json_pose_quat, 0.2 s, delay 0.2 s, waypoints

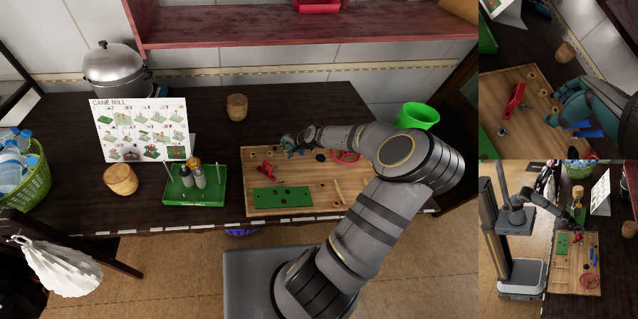R 538 -70 903, 0 2 -100, 96 27 1, 37, tips 13 14 104, 17 64 105, 3 65 105. Base. Camera 14 153 1543, 61 -4 -79, -7 -100 0
{"arm": {"position": [0.538, -0.070, 0.903], "rotation": [0.003, -0.604, -0.797, -0.008], "gripper": 0.037, "thumb": [0.013, 0.014, 0.104], "index": [0.017, 0.064, 0.105], "middle": [0.003, 0.065, 0.105]}, "base": [0.000, 0.000, 0.000]}

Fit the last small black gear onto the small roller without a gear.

{"arm": {"position": [0.561, -0.173, 0.861], "rotation": [0.001, -0.699, -0.715, -0.003], "gripper": 0.038, "thumb": [0.012, 0.014, 0.104]}, "base": [0.001, 0.000, 0.001]}
